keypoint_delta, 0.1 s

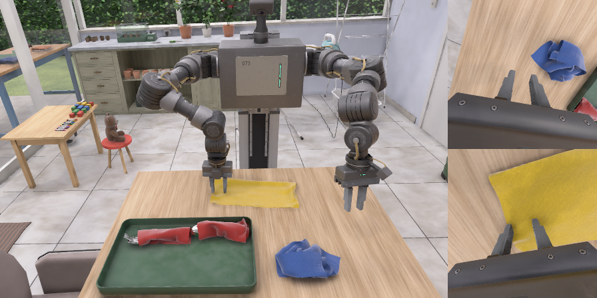R -50 735 1022, 0 100 1, 99 0 -11, 37. L 348 593 723, -1 98 -18, -98 -5 -20, 28. Base. Camera 756, -2 48 88, 100 4 0

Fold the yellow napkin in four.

R501508501 L500500500
